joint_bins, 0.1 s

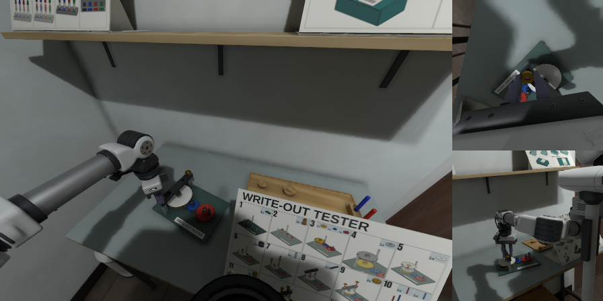R joints -108 106 85 120 73 86 -140, 526 294 1016, 0 0 -100, 79 61 0, 25. Torso joints 671. Base. Camera 254 15 1474, 77 14 -62, 17 -98 0

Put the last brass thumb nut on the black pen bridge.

129 124 126 127 130 132 170 0 128 128 128 128
